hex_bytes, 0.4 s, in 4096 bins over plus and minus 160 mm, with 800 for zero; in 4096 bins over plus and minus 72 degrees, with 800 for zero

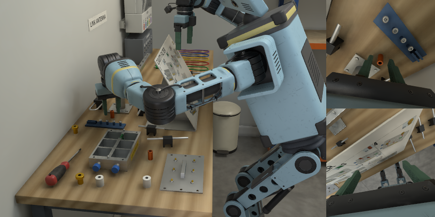R 85 334 1401, 0 100 0, 43 0 90, 110. L -206 556 1218, -6 98 18, -94 1 -35, 40. Base. Camera 1468, 0 41 91, 100 1 0

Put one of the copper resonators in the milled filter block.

8008008008008008000007FD8008057FF8017F9FFF800800800
